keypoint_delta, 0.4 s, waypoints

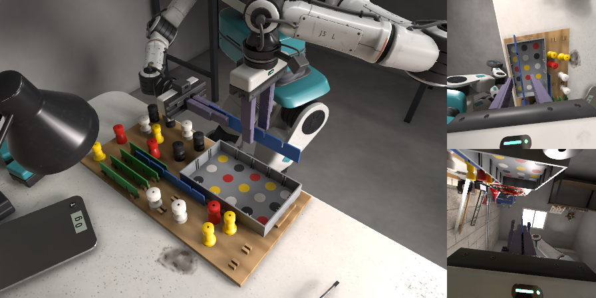R 0 489 624, 77 0 -64, 64 0 77, 3. L 67 477 569, 0 100 0, -64 0 -77, 48. Base. Camera 669, -1 68 73, 100 1 0

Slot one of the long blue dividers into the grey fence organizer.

R500500500503500504497500497 L500501500527499531476499469 B500500500
